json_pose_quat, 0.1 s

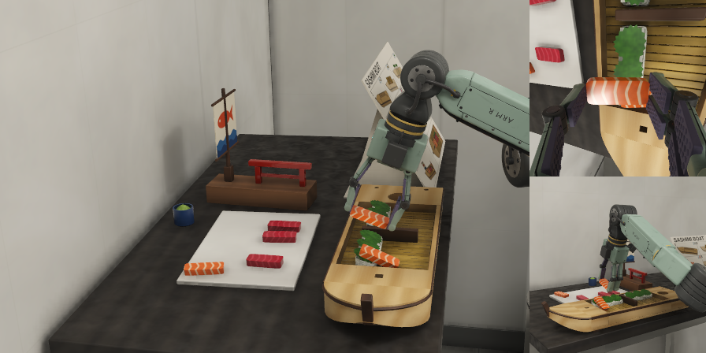R 516 331 131, 33 1 -94, -94 0 -33, 65. Base. Camera 377 1584 652, 23 -91 -34, -97 -23 -5
{"arm": {"position": [0.516, 0.331, 0.131], "rotation": [0.122, -0.696, 0.698, -0.118], "gripper": 0.065}, "base": [0.000, 0.000, 0.000]}

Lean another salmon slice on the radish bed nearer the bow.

{"arm": {"position": [0.497, 0.327, 0.106], "rotation": [0.129, -0.692, 0.699, -0.129], "gripper": 0.063}}
